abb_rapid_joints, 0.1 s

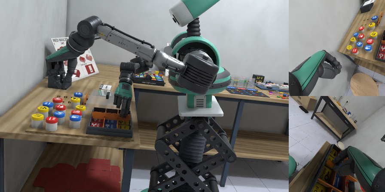R joints 70 20 -82 115 67 -55 -12, 311 158 862, 7 13 -99, -17 98 12, 0, tips 14 39 124, 24 52 126, 6 52 125, -10 43 56, -22 42 51. L joints 81 92 -56 97 105 -71 -21, 477 458 1046, 1 0 -100, -90 43 -1, 0, tips 15 -42 124, 24 -51 125, 6 -51 125, -10 -41 60, -22 -40 54. Torso joints 221. Camera 169 1317 1298, 5 -96 -28, -99 -9 13
T_ROB_R: MoveAbsJ [70.1,20.1,-81.6,114.7,67.4,-54.9,-11.5], vmax, fine, tool0;
T_ROB_R: g_MoveTo 0.0;
T_ROB_R: Set_thumb [14.3,39.0,124.2];
T_ROB_R: Set_index [23.7,52.2,125.8];
T_ROB_R: Set_middle [6.1,52.1,125.1];
T_ROB_R: Set_ring [-9.7,43.3,55.7];
T_ROB_R: Set_little [-22.3,42.2,50.9];
T_ROB_L: MoveAbsJ [81.4,92.3,-56.5,96.8,105.3,-70.6,-20.9], vmax, fine, tool0;
T_ROB_L: g_MoveTo 0.0;
T_ROB_L: Set_thumb [15.5,-42.3,123.8];
T_ROB_L: Set_index [24.1,-50.7,125.4];
T_ROB_L: Set_middle [5.9,-50.7,125.2];
T_ROB_L: Set_ring [-9.9,-41.2,60.2];
T_ROB_L: Set_little [-21.6,-40.4,54.4];
Set_torso [220.8];

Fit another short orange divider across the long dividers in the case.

T_ROB_R: MoveAbsJ [69.9,20.1,-81.7,114.5,67.2,-54.7,-11.7], vmax, fine, tool0;
T_ROB_R: Set_thumb [15.7,53.4,119.2];
T_ROB_R: Set_index [21.7,44.3,122.8];
T_ROB_R: Set_middle [6.1,44.6,121.2];
T_ROB_R: Set_ring [-9.8,43.4,55.6];
T_ROB_R: Set_little [-22.0,42.3,50.9];
T_ROB_L: Set_thumb [16.1,-45.5,122.8];
T_ROB_L: Set_index [22.7,-48.4,124.4];
T_ROB_L: Set_middle [5.9,-48.9,124.2];
T_ROB_L: Set_ring [-10.1,-41.4,59.7];
T_ROB_L: Set_little [-21.0,-40.3,54.1];
